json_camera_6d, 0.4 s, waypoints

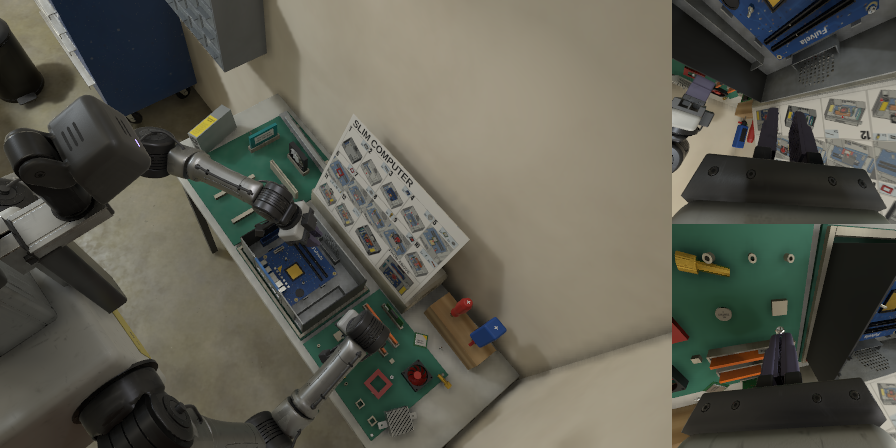R 36 272 1186, -20 19 96, -71 -70 -1, 1. L -59 36 1181, 50 50 71, 18 -86 47, 17. Base. Camera 1254, 8 -44 -90
{"right": {"position": [0.036, 0.272, 1.186], "rotation": [-0.675, 0.683, -0.280, -0.709, -0.705, -0.009], "gripper": 0.001}, "left": {"position": [-0.059, 0.036, 1.181], "rotation": [-0.846, 0.105, 0.522, 0.185, -0.862, 0.473], "gripper": 0.017}, "base": [0.000, 0.000, 0.000]}

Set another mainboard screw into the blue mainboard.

{"right": {"position": [0.028, 0.268, 1.165], "rotation": [-0.941, 0.188, -0.281, -0.185, -0.982, -0.037], "gripper": 0.000}, "left": {"position": [-0.039, 0.136, 1.134], "rotation": [-0.628, -0.094, 0.773, 0.551, -0.755, 0.356], "gripper": 0.017}, "base": [0.000, 0.000, 0.000]}
